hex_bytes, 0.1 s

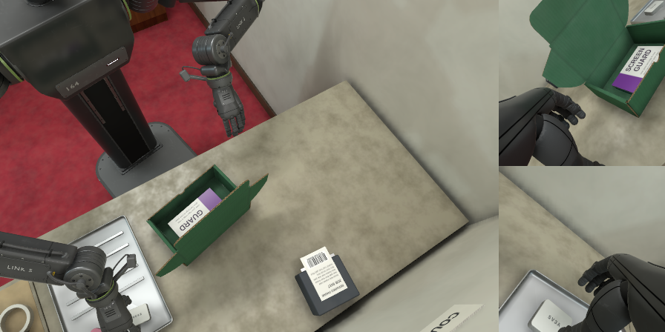R -257 863 -19, 1 100 -3, 39 -4 -92, 55, tips 13 6 105, 18 73 105, 3 73 105, -11 74 102, -23 76 91. L -46 777 466, 0 100 0, -42 0 91, 60, tips 13 -3 105, 18 -76 106, 3 -76 105, -11 -76 102, -23 -75 91. Base. Camera 950, 2 92 40, 100 -3 0

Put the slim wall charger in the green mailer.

7F17E290A800800800523800800800800800800800800800800800800800800800800800800800800800406800800800800800800800800800800800800800800800800800800
